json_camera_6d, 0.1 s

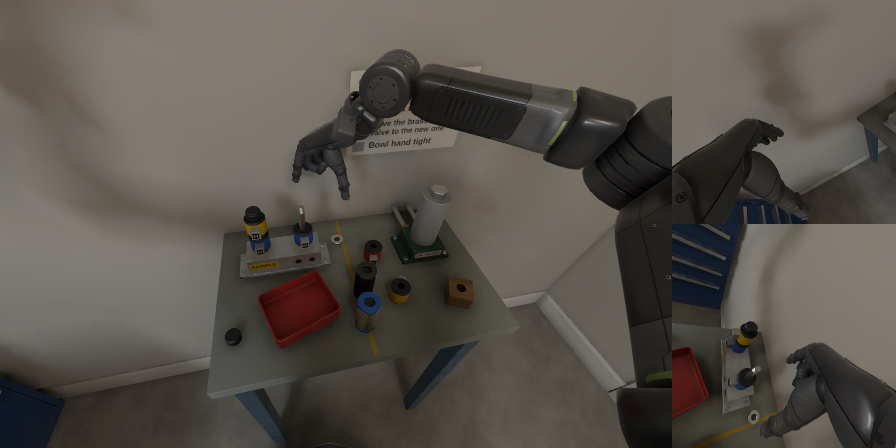R -31 -74 526, -2 72 70, -89 -34 32, 66, tips 15 -7 124, 15 103 125, 6 44 75, -10 40 66, -21 39 60. L -451 -94 247, -3 71 70, 21 69 -69, 96, tips 15 12 123, 21 -106 124, 4 -106 125, -13 -107 122, -28 -104 102. Base. Head -12 38. Camera 1306, 3 -71 -70
{"right": {"position": [-0.031, -0.074, 0.526], "rotation": [-0.462, 0.611, -0.643, -0.887, -0.337, 0.316], "gripper": 0.066, "thumb": [0.015, -0.007, 0.124], "index": [0.015, 0.103, 0.125], "middle": [0.006, 0.044, 0.075], "ring": [-0.010, 0.040, 0.066], "little": [-0.021, 0.039, 0.060]}, "left": {"position": [-0.451, -0.094, 0.247], "rotation": [0.976, -0.132, 0.171, 0.215, 0.688, -0.693], "gripper": 0.096, "thumb": [0.015, 0.012, 0.123], "index": [0.021, -0.106, 0.124], "middle": [0.004, -0.106, 0.125], "ring": [-0.013, -0.107, 0.122], "little": [-0.028, -0.104, 0.102]}, "base": [0.000, 0.000, 0.000], "head": [-0.217, 0.663]}

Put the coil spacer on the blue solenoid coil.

{"right": {"position": [-0.028, -0.068, 0.536], "rotation": [-0.518, 0.575, -0.633, -0.854, -0.380, 0.355], "gripper": 0.048, "thumb": [0.015, 0.006, 0.120], "index": [0.015, 0.091, 0.124], "middle": [0.006, 0.044, 0.074], "ring": [-0.010, 0.040, 0.065], "little": [-0.021, 0.039, 0.060]}, "left": {"position": [-0.451, -0.094, 0.247], "rotation": [0.976, -0.133, 0.170, 0.214, 0.688, -0.693], "gripper": 0.096, "thumb": [0.015, 0.012, 0.123], "index": [0.021, -0.106, 0.124], "middle": [0.004, -0.106, 0.125], "ring": [-0.013, -0.107, 0.122], "little": [-0.028, -0.104, 0.102]}, "base": [0.000, 0.000, 0.000], "head": [-0.217, 0.663]}
